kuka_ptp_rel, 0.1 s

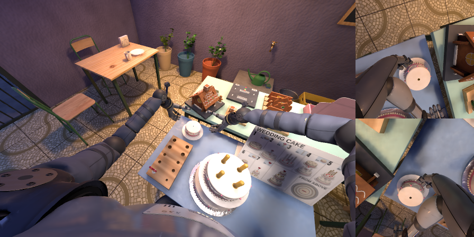R joints 84 32 -120 81 101 -25 154, 615 -80 198, 40 84 -36, -10 -35 -93, 96, tips 15 -20 119, 21 113 120, 4 114 121, -13 115 117, -28 112 97. L joints 35 18 -29 79 47 -78 112, 623 90 209, 17 -88 -45, -22 -48 85, 96, tips 15 20 119, 21 -114 120, 4 -115 121, -12 -115 117, -28 -112 97. Torso joints 800. Base. Head 13 52. Camera 124 17 785, 60 14 -78, 22 -97 0

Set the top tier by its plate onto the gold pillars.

R: PTP_REL {A1 -1.91, A2 -1.26, A3 0.83, A4 -2.44, A5 0.49, A6 0.19, A7 -1.41}
L: PTP_REL {A1 1.21, A2 -1.55, A3 0.86, A4 -5.58, A5 1.97, A6 0.39, A7 -1.36}
